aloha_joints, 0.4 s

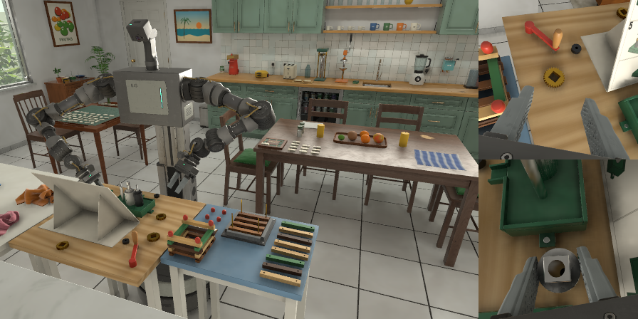R joints 52 55 -98 112 -32 -5 -142, 347 -199 66, -2 61 -79, 100 3 0, 41. L joints 72 68 -113 134 -8 -40 -99, 439 253 207, 58 -40 -71, -57 -82 0, 53. Torso joints 914. Base. Camera 1569 828 880, -89 -22 -40, -24 97 -1
[1.252, 1.180, -1.973, 2.345, -0.144, -0.692, -1.725, 0.49, 0.901, 0.964, -1.703, 1.956, -0.559, -0.094, -2.484, 0.38, 0.914, 0.000, 0.000, 0.000]

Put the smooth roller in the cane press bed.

[1.251, 1.182, -1.973, 2.345, -0.141, -0.690, -1.728, 0.49, 1.029, 0.984, -1.648, 2.175, -0.695, -0.167, -2.261, 0.29, 0.914, 0.000, 0.000, 0.000]
